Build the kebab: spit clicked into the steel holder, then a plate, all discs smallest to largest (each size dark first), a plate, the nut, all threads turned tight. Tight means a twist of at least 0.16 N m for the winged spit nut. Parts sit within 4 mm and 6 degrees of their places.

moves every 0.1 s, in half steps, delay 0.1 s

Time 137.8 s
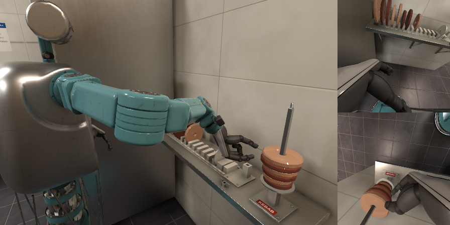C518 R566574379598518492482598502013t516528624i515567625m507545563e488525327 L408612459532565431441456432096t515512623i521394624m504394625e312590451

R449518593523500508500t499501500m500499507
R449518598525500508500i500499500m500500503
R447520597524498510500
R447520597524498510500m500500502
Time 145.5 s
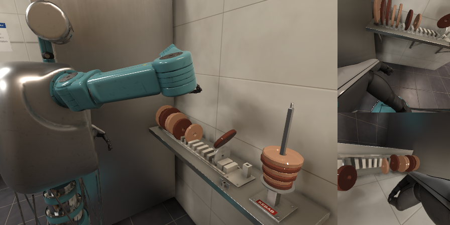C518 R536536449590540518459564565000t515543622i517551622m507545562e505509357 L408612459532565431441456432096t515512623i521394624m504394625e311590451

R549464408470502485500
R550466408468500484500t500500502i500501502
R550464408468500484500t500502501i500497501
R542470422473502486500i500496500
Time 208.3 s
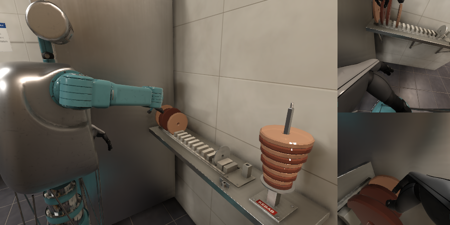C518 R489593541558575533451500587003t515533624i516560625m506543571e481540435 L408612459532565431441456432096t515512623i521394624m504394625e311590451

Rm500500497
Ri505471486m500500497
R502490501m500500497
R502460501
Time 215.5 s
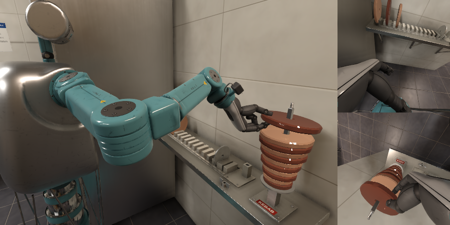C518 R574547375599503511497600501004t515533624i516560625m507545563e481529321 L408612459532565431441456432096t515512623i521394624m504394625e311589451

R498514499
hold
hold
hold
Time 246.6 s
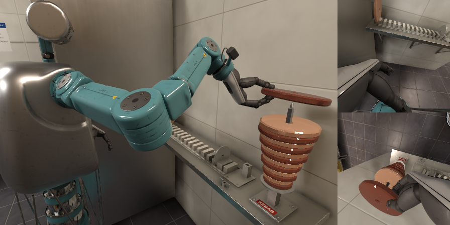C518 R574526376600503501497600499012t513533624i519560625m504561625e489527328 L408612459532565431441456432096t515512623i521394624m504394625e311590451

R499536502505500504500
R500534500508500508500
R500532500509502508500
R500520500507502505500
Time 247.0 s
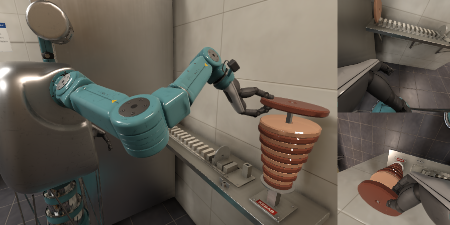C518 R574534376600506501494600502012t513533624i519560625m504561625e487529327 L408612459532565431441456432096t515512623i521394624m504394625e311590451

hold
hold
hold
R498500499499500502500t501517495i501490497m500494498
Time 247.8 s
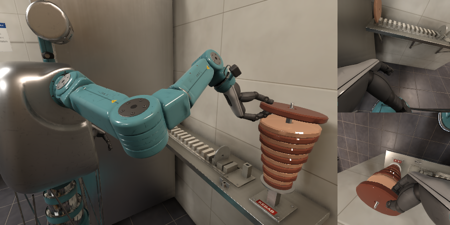C518 R574537376600510500490599505016t513531625i520561625m504563626e487530327 L408612459532565431441456432096t515512623i521394624m504394625e311590451

Rt500498500i499502500m500502500
Rt500497499i500503499m500503499
hold
hold
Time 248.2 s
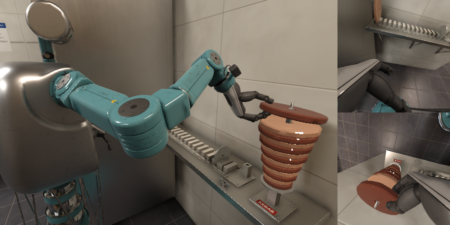C518 R574537376600510500490599505021t512529624i519565625m504566625e487530327 L408612459532565431441456432096t515512623i521394624m504394625e311590451

Ri500501500
hold
Rm501499500
R496502500i500499500
R486510503
R480516502i500498500m500498500
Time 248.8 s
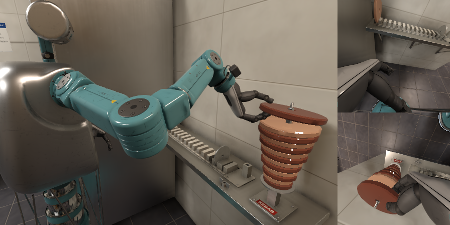C518 R574537376600510500490599505024t512528624i519567624m505568625e487530327 L408612459532565431441456432096t515512623i521394624m504394625e311590451

R480516502
R480516502
R479514504i500497500
R474512504m499498499
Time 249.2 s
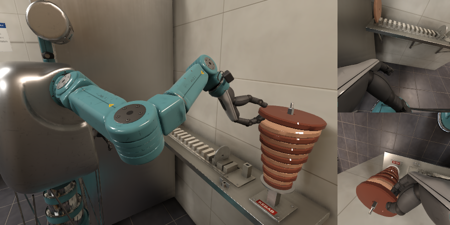C518 R569541377600510500490599505023t512528624i519566625m505567626e485532325 L408612459532565431441456432096t515512623i521394624m504394625e311590451

R468506504e491518496
R457504519502500501500i500497499
R448506545504500502500t501499500m500499500
R446514570507502505500i501500500
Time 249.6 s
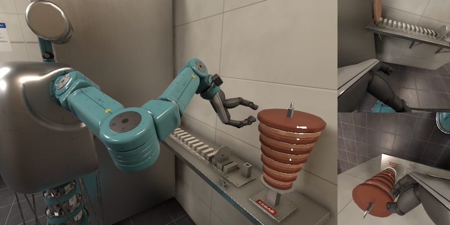C518 R563542379600510500490599506021t512528624i519564625m504565625e483535324 L408612459532565431441456432096t515512623i521394624m504394625e311589451

R449518589508502508500t502500501
R454522598508502508500i502501501
R455524600508502508500
R454524602509502508500t501501500
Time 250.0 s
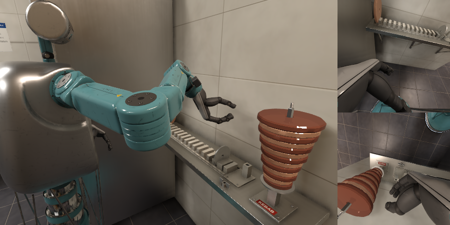C518 R552546396599513499487599511022t514527624i520564625m504565625e491525330 L408612459532565431441456432096t515512623i521394624m504394625e311589451

R453524599509502508500
R453522599509502508500
R455522600509502508500
R455522600511502509500
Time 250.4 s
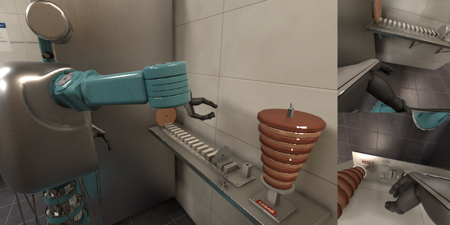C518 R541551417598518498482597517021t515528624i521565625m504565625e501512347 L408612459532565431441456432096t515512623i521394624m504394625e311589451

R453522599511500509500e520464605
R453522599511502509500e514468604
R453522599511502509500
R455522600513502510500
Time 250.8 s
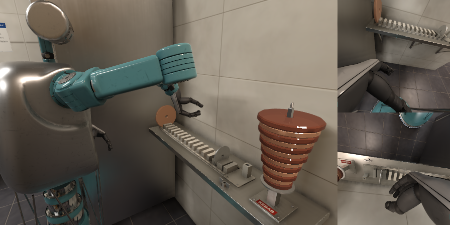C518 R532556438597524498477594525021t515528624i521564625m504565625e506504370 L408612459532565431441456432096t515512623i521394624m504394625e311590451

R455522598515502511500
R454520598518502514500
R453520599518504514500e488504584
R453520599520504515500e485508581
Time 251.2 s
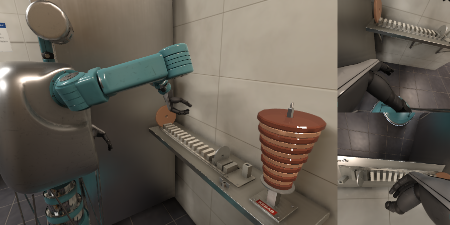C518 R522561460595533499470589535021t515528624i521564625m504565625e506504390 L408612459532565431441456432096t515512623i521394624m504394625e311590451

R453520599521504516500e481512575
R454518598523504517500
R454518598524504519500
R454518598526504520500
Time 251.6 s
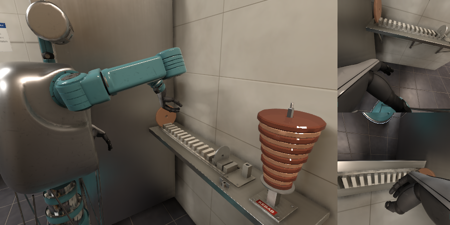C518 R511566481590543500462579549021t515528624i521564625m504565625e502506407 L408612459532565431441456432096t515512623i521394624m504394625e312590451

R454518598528506521500
R454518596530506522500
R457518595530506522500e473528547
R459516591532506522500
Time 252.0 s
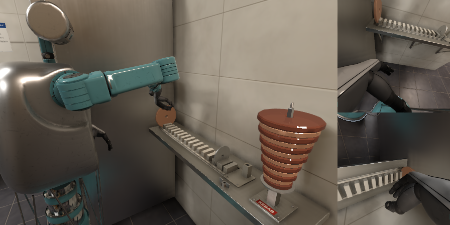C518 R501570502583556506454561565021t515528624i521564625m504565625e497513420 L408612459532565431441456432096t515512623i521394624m504394625e312590451

R459516591532506522500
R459518589531506524500
R459516589531506524500
R459516589534506523500
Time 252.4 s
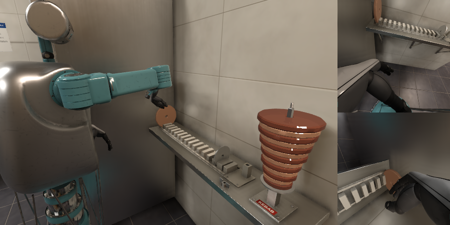C518 R491575522572568515450537578021t515528624i521564625m504565625e490520430 L408612459532565431441456432096t515512623i521394624m504394625e311589451

R459516589534506523500
R468522584531506520500e452536540
R480528576525506517500
R491524555519504512500
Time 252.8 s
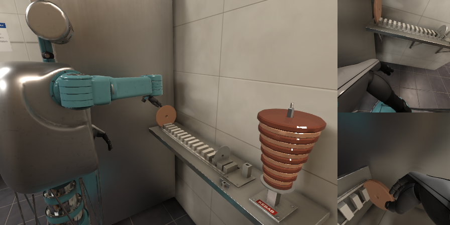C518 R482579541561575527450510586021t515528624i521564625m504565625e480529439 L408612459532565431441456432096t515512623i521394624m504394625e311590451

hold
R505502504
hold
R502500501
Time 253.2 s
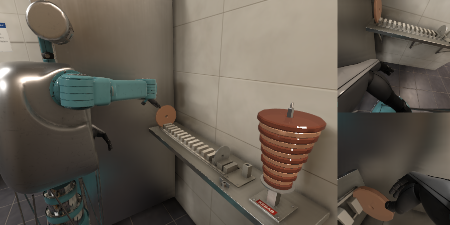C518 R480582548557576532451500587021t515528624i521564625m504565625e475533442 L408612459532565431441456432096t515512623i521394624m504394625e311590451

R502502501
R511510505
R518522508
R522526510
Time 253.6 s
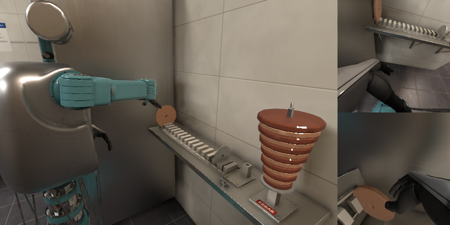C518 R482584549557575532451500587021t515528624i521564625m504565625e474533443 L408612459532565431441456432096t515512623i521394624m504394625e311590451

R518524508
R515518506
R513516506
hold
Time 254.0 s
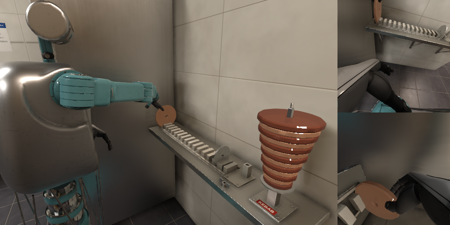C518 R486588550557575532451500587021t515528624i521564625m504565625e470536444 L408612459532565431441456432096t515512623i521394624m504394625e311590451

hold
hold
R502500501
hold
hold
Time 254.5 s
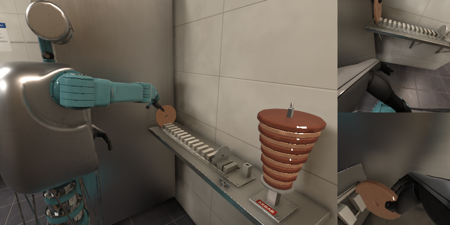C518 R486589551557575532451500587021t515528624i521564625m504565625e469537445 L408612459532565431441456432096t515512623i521394624m504394625e311590451

hold
Rt500505500i500495500m500496500
hold
Rt500505500i500495500m500496500
Rt500499500i500499500m500496501
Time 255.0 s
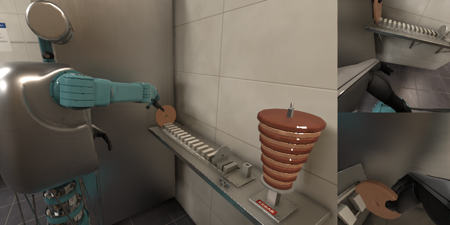C518 R486589551557575532451500587016t515531625i521562626m504562625e469537445 L408612459532565431441456432096t515512623i521394624m504394625e311590451

Rt501512496i499492497m500497499
Rt503524491i499485494m500494497
Rt504534485i499480491m501492495
Rt504532486m501491495
R500500500i498480491
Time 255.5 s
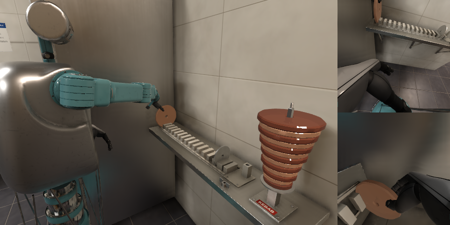C518 R486589551557575532451500587012t515533624i522559625m504560625e469537445 L408612459532565431441456432096t515512623i521394624m504394625e311590451

hold
hold
hold
R500484500
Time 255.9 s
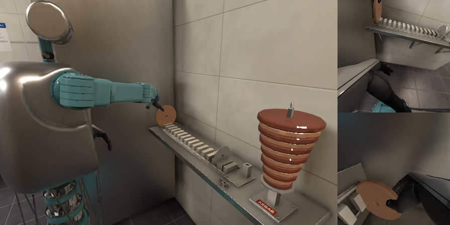C518 R486589551557575532451500587011t514533624i518560625m505560624e469537445 L408612459532565431441456432096t515512623i521394624m504394625e311590451

R500456500
R502422501
R500396500
R505392489499500497500
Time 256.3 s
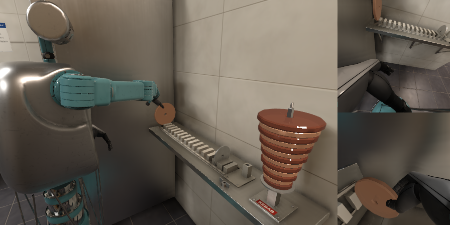C518 R486581551557576532451500587012t514533624i518560625m505560624e471533444 L408612459532565431441456432096t515512623i521394624m504394625e311590451

R514402467494498493500e547438472
R529420443489498491500e559440454
R540442422486496487500e567450446
R545456411482496486500e564458436
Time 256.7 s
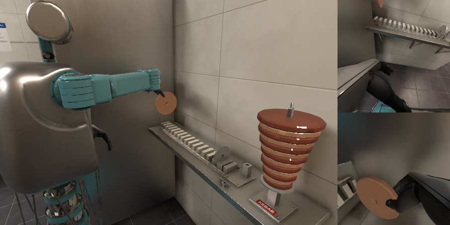C518 R489561544560574530450505587011t515533624i518560625m505560624e481521439 L408612459532565431441456432096t515512623i521394624m504394625e311590451

R547464407480496485500e557462433
R545462406480496485500t502531486i502479491e549464436
R545464406480496485500e544466434
R547464407480496485500e537466433
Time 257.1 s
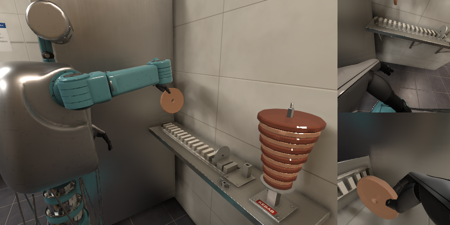C518 R499552525567571523449521583011t516533624i519560625m505560624e493513425 L408612459532565431441456432096t515512623i521394624m504394625e311589451

R549464408480496485500e532470435
R547462407482496486500e529472434
R547464407480496487500e525472432
R547462407480496485500e518472434
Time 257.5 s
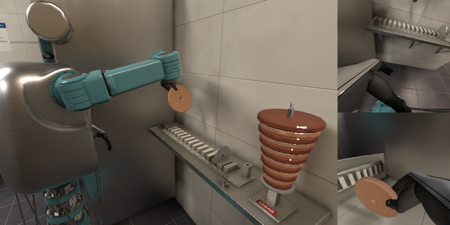C518 R509545505573566516449537578011t515533624i522560625m505560624e501507411 L408612459532565431441456432096t515512623i521394624m504394625e311590451

R547464407480496485500e516476433
R547464407480498485500e512480436
R547464407480498485500e509480434
R547462407480496485500
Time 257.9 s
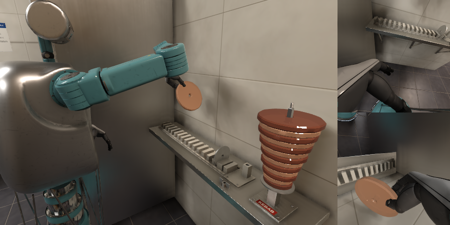C518 R519537485579560510452552570011t516533624i522560625m505560624e504502396 L408612459532565431441456432096t515512623i521394624m504394625e311589451

R547462407480496485500
R547464407480496485500
R547464407480496485500
R547462407481496483500
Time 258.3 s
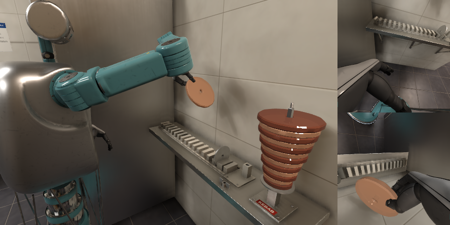C518 R529529466585553505456566561011t516533624i522560625m505560624e506499382 L408612459532565431441456432096t515512623i521394624m504394625e311589451

R547462407481496483500
R547464407480496485500e491496440
R547464407480498485500i498480492
R546462409481498483500
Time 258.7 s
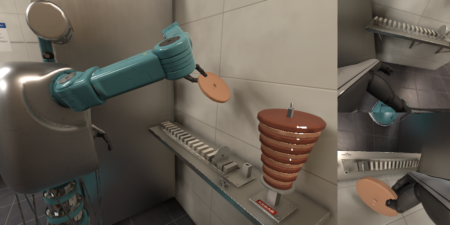C518 R539521446590544502461577550011t516533624i522560625m505560624e505499368 L408612459532565431441456432096t515512623i521394624m504394625e311590451

R546462409481496483500
R544464408480496485500i501478491m500492497
R544464408480496485500
R546466409481496483500
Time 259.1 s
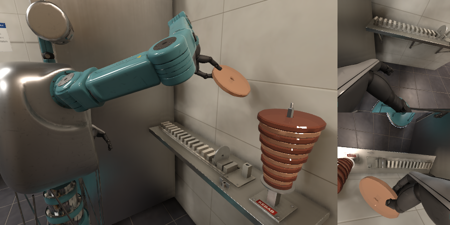C518 R549513426594534500468587538011t516533624i521560625m505560624e503502357 L408612459532565431441456432096t515512623i521394624m504394625e311590451

R546474409481498483500t500532486i493486494m500490496
R542486412481498483500i491489495
R540504417481496483500t502533485i492487494
R537518424481496483500t503532486i496482493
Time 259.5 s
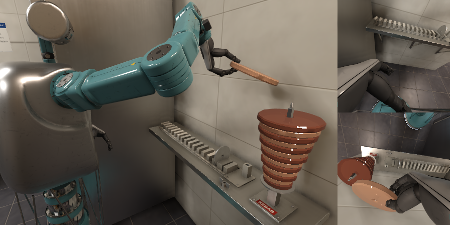C518 R559508406597524499477594525012t515533624i524559625m505561625e500507347 L408612459532565431441456432096t515512623i521394624m504394625e311590451

R534530432481496483500t503530486i498479491m500490496
R532538435483496484500
R530540437483496484500
R530540437482496486500
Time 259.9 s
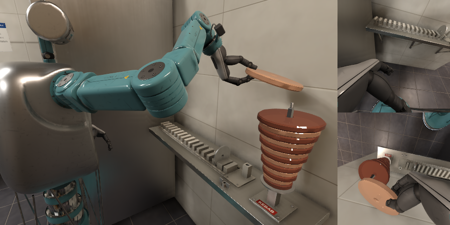C518 R567513391599513500487598512012t515533624i521560625m504560624e496515337 L408612459532565431441456432096t515512623i521394624m504394625e311590451

R529540438482496486500
R522532453486498487500
R510514476
hold
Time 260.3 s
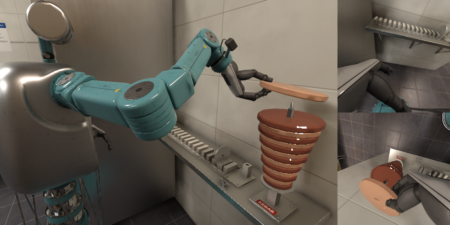C518 R573522379600504501496600500012t516533624i521560625m504560624e490523329 L408612459532565431441456432096t515512623i521394624m504394625e311590451

hold
hold
R499512497
R498528495
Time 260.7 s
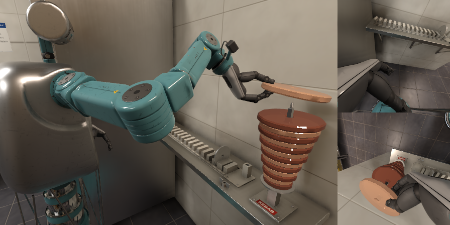C518 R574522378600504501496600499012t516533624i521560625m504560624e490523329 L408612459532565431441456432096t515512623i521394624m504394625e311590451

R498536495499500497500
R499532497t501531486m500492497e490516493
R500528500501500503500
R499522502503500508500
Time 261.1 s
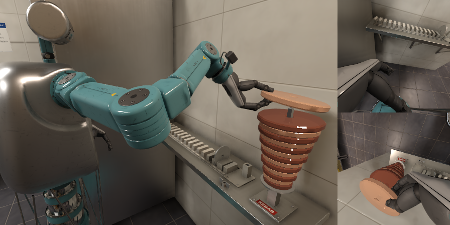C518 R573529377600503501497600499012t516533624i521560625m504560624e488526327 L408612459532565431441456432096t515512623i521394624m504394625e312590451

R500512500504500506500
hold
hold
hold
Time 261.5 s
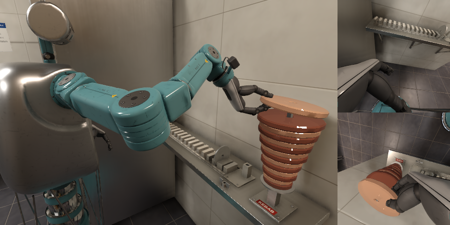C518 R574532377600507501493600501012t515533624i521560625m503560625e488526327 L408612459532565431441456432096t515512623i521394624m504394625e312590451

hold
hold
R498500499
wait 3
R499500502499500502500t500516494i500489496m501495498
R497500501t501500500i500499500m500499500
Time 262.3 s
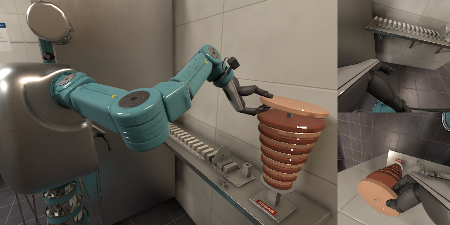C518 R574532377600508501492600501012t515533624i521560625m503560625e488526327 L408612459532565431441456432096t515512623i521394624m504394625e312590451

Rt500499500i500501500m500501500
Rt500499500i500502500m500502500
Rt499499500i500501500m500502500
Rt500498499i500501499m500502499
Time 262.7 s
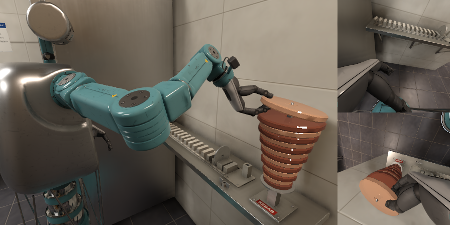C518 R573532377600508501492600501017t515531624i521564626m503563625e488526327 L408612459532565431441456432096t515512623i521394624m504394625e312590451

Rt500496500i500503500m500504500
Ri500502499m501504500
Ri500501499m501503500
hold
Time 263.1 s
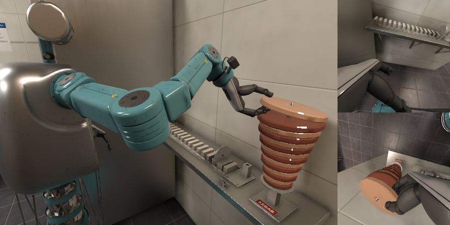C518 R573532377600508501492600501024t515528624i521568626m504567625e488526327 L408612459532565431441456432096t515512623i521394624m504394625e312590451

Rm501502500
hold
R496502500i500498500
R488506502i500497500
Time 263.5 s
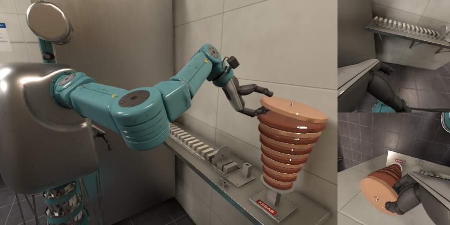C518 R573532377600508501492600501025t515527624i521569625m504568625e488526327 L408612459532565431441456432096t515512623i521394624m504394625e312590451

R484512502
R481516503i500496500
R484518502
R488522502m500503501
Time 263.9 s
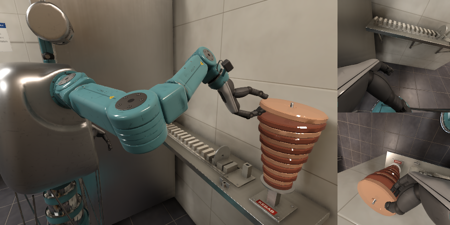C518 R570535378600508501492600501025t515527624i521568626m505568625e487527326 L408612459532565431441456432096t515512623i521394624m504394625e312590451

R488518502
R486516503
R474510504i500500499m499502501
R457502508500500500500e490514493
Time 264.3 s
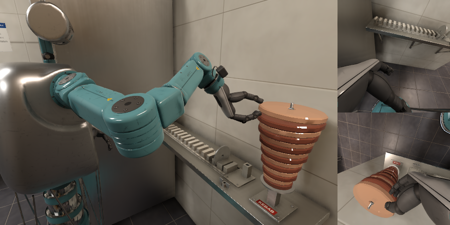C518 R567538378600508501492600501023t515527624i521563625m505568625e485528325 L408612459532565431441456432096t515512623i521394624m504394625e312590451

R459492509i500500499m500498500
R479494504t500501500i500501501m500497500
Ri500501501
hold
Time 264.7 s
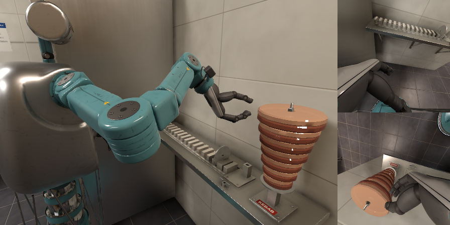C518 R560537380600508501492600501023t515528624i521565625m504567626e484530323 L408612459532565431441456432096t515512623i521394624m504394625e311590451

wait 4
R502500501
hold
hold
hold
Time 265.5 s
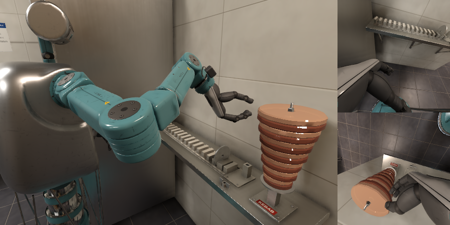C518 R561537380600508501492600501022t515528624i521566625m504566626e484530324 L408612459532565431441456432096t515512623i521394624m504394625e311590451

Rt500498500i500502500m500499499
Rt500490502i499512502m500492494
Rt500476502i497525502m501479476
Rt500468500i495534499m502478459
Rt500469497i495526497m502488459
Ri497516496m501497476
